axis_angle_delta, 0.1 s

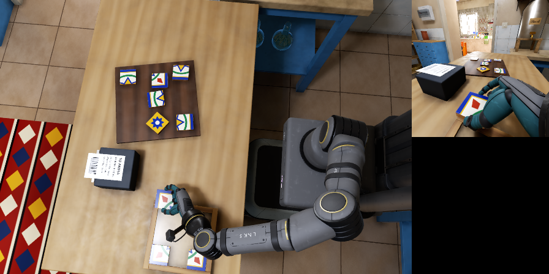R 532 215 67, 70 1 -72, 1 -100 0, 34, tips 14 7 105, 13 70 105, 5 38 52. Base. Camera 395 270 1032, 4 -26 -97, -99 -11 -1

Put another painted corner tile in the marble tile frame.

position: -0.6 4.1 -1.0; rotation: -0.06 -0.02 -1.00 1.0; gripper: 1.9; thumb: 0.1 1.1 0.0; index: 0.1 -1.0 -0.1; middle: 0.0 0.0 0.0
base: 0.0 0.0 0.0
